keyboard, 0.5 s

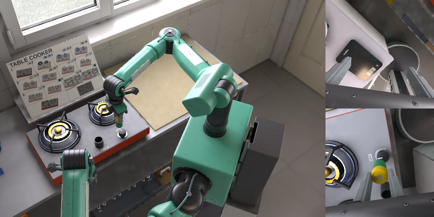R -166 1234 1029, 1 100 1, 56 0 -83, 30. L -233 1106 576, 0 100 0, 36 0 93, 110. Base. Camera 1428, 2 75 66, 100 -3 0

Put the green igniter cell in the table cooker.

R> a80 f7 s58 x29 L> s1
